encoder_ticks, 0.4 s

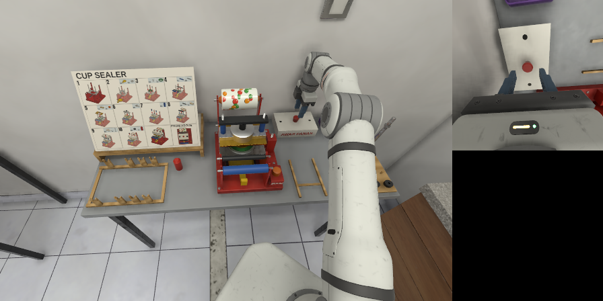R joints -27 64 45 0 70 78, 720 339 112, 1 1 -100, -77 -63 -1, 48. Torso joints 463. Base. Head 36 53. Camera -17 194 736, 48 35 -80, 59 -81 0
1739,2779,2562,2048,2842,2933,48,463,0,0,2048,2461,2656

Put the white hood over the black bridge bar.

1738,2805,2572,2048,2807,2934,48,463,0,0,2048,2460,2656
